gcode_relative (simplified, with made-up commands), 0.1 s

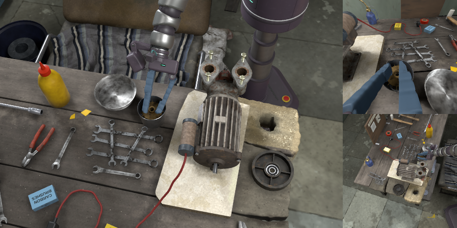R 735 419 524, 49 65 -58, 84 -53 11, 26. Camera 856 1113 1656, -14 -49 -86, -94 35 -4

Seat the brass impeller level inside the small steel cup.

G91 G1 X-1.1 Y-3.2 Z11.3 A-0.1 B0.1 C0.0 S31.1
